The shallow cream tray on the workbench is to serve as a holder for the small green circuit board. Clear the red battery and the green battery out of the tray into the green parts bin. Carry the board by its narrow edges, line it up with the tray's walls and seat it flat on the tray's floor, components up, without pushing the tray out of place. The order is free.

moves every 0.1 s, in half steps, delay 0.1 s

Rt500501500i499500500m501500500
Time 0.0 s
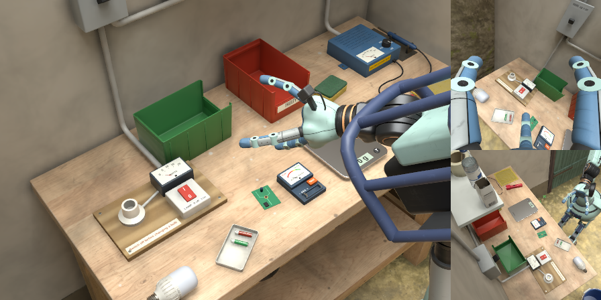C545 R512682450413531538545521587142t500418647i571541647m429541647e651668403

R499500501499500496500t500512500i490494500m510494500
R494502500499500490500
R492518497496498482500t500511499i491495499m509495499
R489544500493498473500t500507499i491495499m509495499
R487562501494498469500t500506500i490495500m510495500
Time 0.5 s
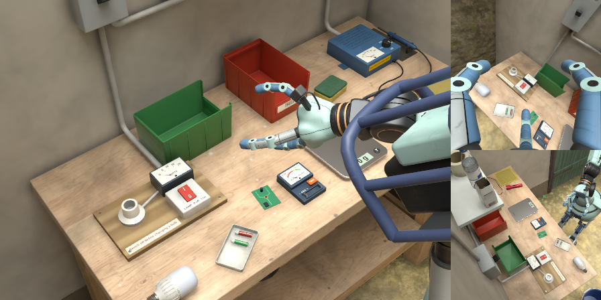C545 R511685450417541537547519586122t500431647i560534647m440534647e649666404

R486572500491498466500t500505500i490494500m510494500
R486572500490496465500t500506500i489494500m511494500
R484570501491496466500t500507500i490494500m510494500
R483570503491496466500t500508500i490494500m510494500
R484570504491494466500t500508500i490494500m510494500
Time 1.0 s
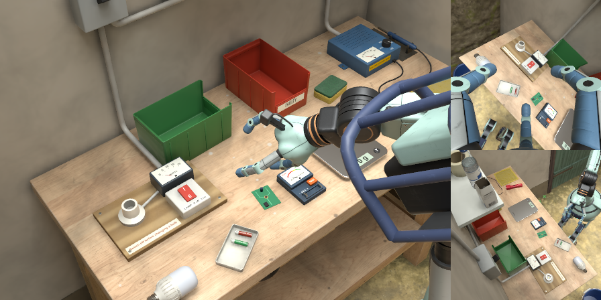C545 R508706450433568530549510587092t500441646i544526647m456526647e636662407

R484572504490494465500t500508500i490494500m510494500
R486572506491494466500t500509500i490494500m510494500
R484574507490492467500t500510500i490494500m510494500
R484574507487492468500t500512500i490494500m510494500
R484574507489492466500t500512500i489494500m511494500
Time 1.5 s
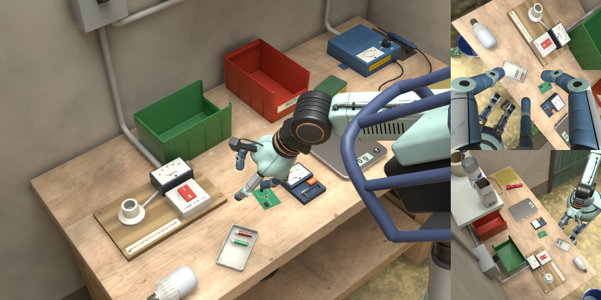C545 R504726451457588519545502589060t500455647i530517647m470517647e616658412

R483572506490492467500t500512500i489494500m511494500
R483568506489492469500t500512500i489494500m511494500
R484566507487492468500t500512500i495497500m505497500
R486566506487494470500t500512500i496497500m504497500
R486564506489494472500t500506500i498499499m502499499
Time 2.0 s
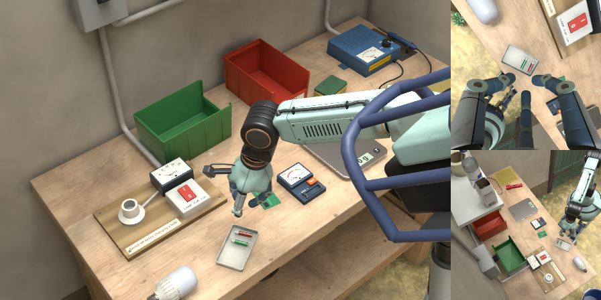C545 R500746453486599506539500592028t500474647i517510647m483510647e591661420

R490558504491494477500t500507497i487492494m513492494
R493552504494496486500t500504500i499499500m501499500
R497534503t500508497i491495495m509495495
R500512500499500499500t500515493i484491490m516491490
Rt500500501i504503502m496503502
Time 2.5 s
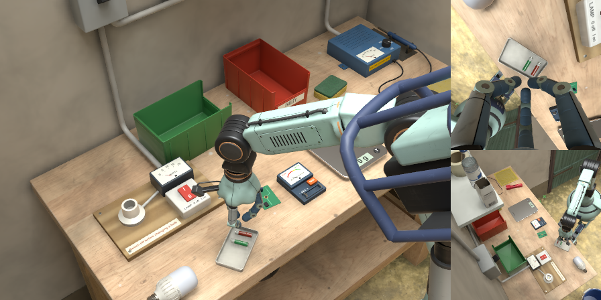C545 R499760454500600500535500594007t500485645i509505643m491505643e576666426

R500500500
hold
R500512503
R497530508
R496550510
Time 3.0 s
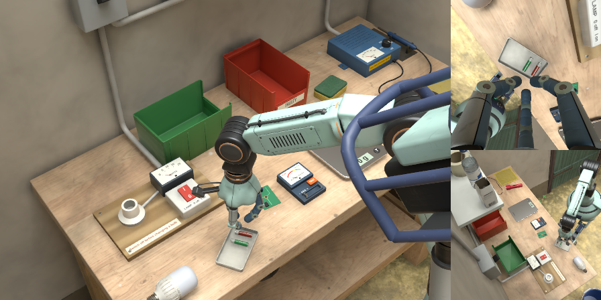C545 R499761454500600500535500594017t500483646i514508646m486508646e575667426

R497564508
R497564506501498501500
R499550504
R501532501
R500512500
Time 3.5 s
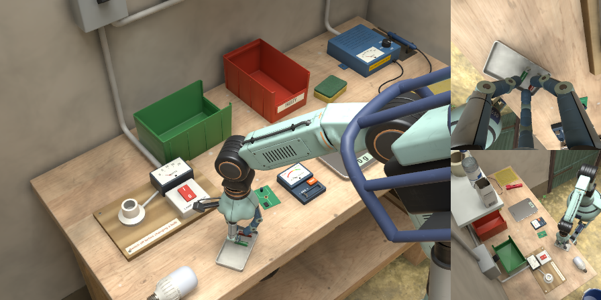C545 R498776456500600500535500594018t500483646i514509646m486509646e569670429

hold
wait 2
R501502499
R504508499
R504510499
R503510500500498500500
